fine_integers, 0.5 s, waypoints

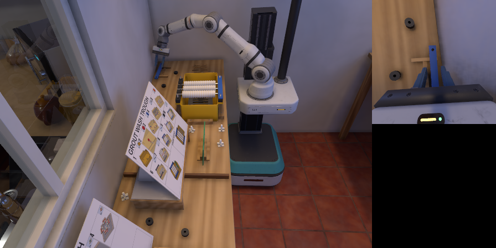R -168 -664 77, 33 -24 -91, -5 -97 24, 35. Base. Camera 1406 -283 964, -73 -11 -67, -8 99 -8
-16796,-66375,7705,28539,-78,4941,3459,0,0,0

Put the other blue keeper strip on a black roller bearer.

-16926,-67601,2527,28523,-255,4922,3459,4,-5,2
